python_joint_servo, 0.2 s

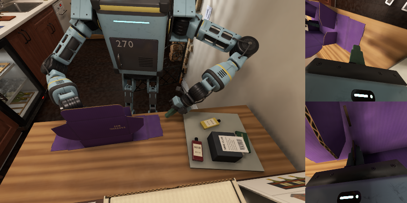R joints 56 35 -60 91 46 -77 33, 515 -205 837, 27 6 -96, -24 97 0, 2. L joints 76 69 -98 118 93 -32 51, 365 211 892, 15 -62 -77, -19 74 -64, 0. Torso joints 504. Base. Camera 819 153 1495, -67 -4 -74, -8 100 2
right.servo_j([0.971, 0.617, -1.054, 1.591, 0.798, -1.336, 0.584])
right.gripper.move(0.002)
left.servo_j([1.331, 1.202, -1.713, 2.056, 1.615, -0.564, 0.888])
left.gripper.move(0.000)
torso.move(0.504)
base.move(0.000, 0.000, 0.000)

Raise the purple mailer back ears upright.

right.servo_j([0.971, 0.610, -1.059, 1.577, 0.791, -1.331, 0.580])
right.gripper.move(0.000)
left.servo_j([1.333, 1.202, -1.712, 2.055, 1.618, -0.566, 0.887])
